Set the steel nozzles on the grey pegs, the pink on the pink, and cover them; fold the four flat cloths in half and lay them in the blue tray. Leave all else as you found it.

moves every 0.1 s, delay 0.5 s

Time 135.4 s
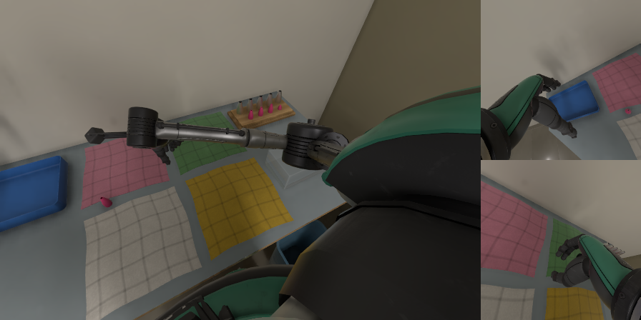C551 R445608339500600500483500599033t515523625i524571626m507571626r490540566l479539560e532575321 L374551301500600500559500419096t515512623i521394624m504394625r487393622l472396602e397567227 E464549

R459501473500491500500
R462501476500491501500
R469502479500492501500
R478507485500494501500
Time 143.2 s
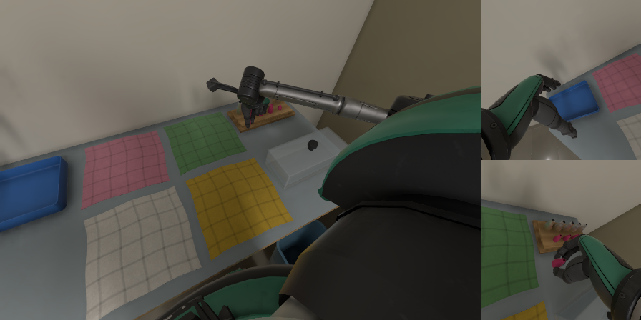C551 R511607380500600500526500597012t515533625i525562626m506557625r490543556l478542551e583556320 L374552301500600500559500419096t515512623i521394624m504394625r487393622l472396602e397567227 E464549

R524501540501508500500r500499501
R522501542501509500500t501509497m500499499e481508511
R520502543501509500500i498492498e476508513
R519502542501509499500t502510498r500501499l500500499
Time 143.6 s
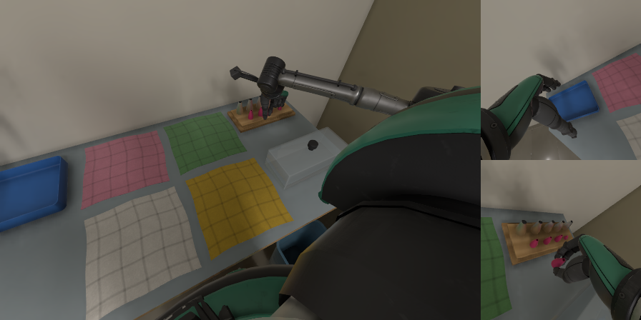C551 R528606393500600500540501592012t515533625i524562626m506557625r490543556l478542551e588551319 L374552301500600500559500419096t515512623i521394624m504394625r487393622l472396602e397567227 E464549

R516505535501508499500t502510498
R512509527501506500500l500501499
R507514516501504500500r500501499
R503516507
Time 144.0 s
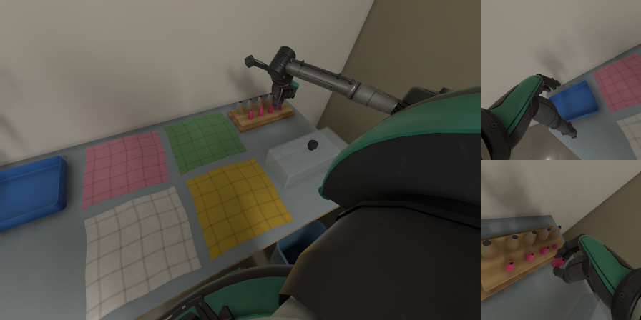C551 R538607409500600499550501586012t515533624i524562626m506557624r490542558l478541552e580554323 L374551301500600500559500419096t515512623i521394624m504394625r487393622l472396602e397567227 E464549

R500515502
R500512500t501507498i499493498m500499500
R500507500r500499501l501499501
Ri499492498
